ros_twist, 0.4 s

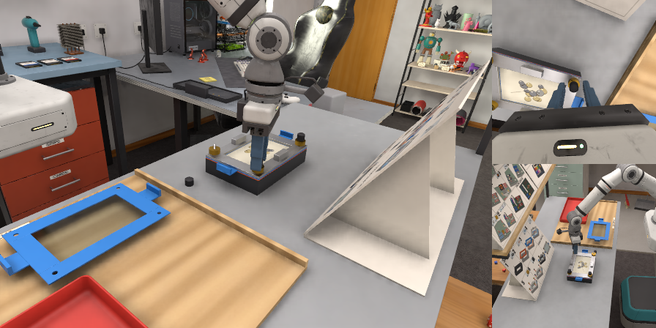R 618 272 73, 0 0 -100, 29 -96 0, 34. Base. Camera 881 -238 369, -44 77 -47, 85 52 6

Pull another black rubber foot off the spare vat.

twist: {linear: {x: 0.000, y: 0.000, z: 0.000}, angular: {x: 0.00, y: 0.00, z: 0.00}}
gripper: {position: 0.008}
cmd_vel: {linear: {x: 0.000, y: 0.000}, angular: {z: 0.000}}
